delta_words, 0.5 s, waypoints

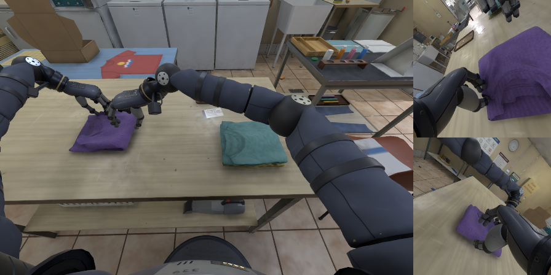R -261 358 357, -34 94 -2, -94 -34 -4, 41, tips 15 19 124, 24 75 126, 6 75 125, -10 40 66, -22 39 59. L -434 419 488, 5 100 0, -95 5 -30, 17, tips 15 -31 124, 24 -63 125, 6 -63 125, -10 -40 66, -22 -39 59. Base. Head 3 50. Camera 1306, 0 77 64, 100 0 0

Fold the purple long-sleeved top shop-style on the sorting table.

R away 1 tipaway 0 open 1t500500500i500500500m500500500r500500500l500500500 L right 2 away 2 tipaway 0 close 17t500492500i500510500m500510500r500500500l500499500 B500500501
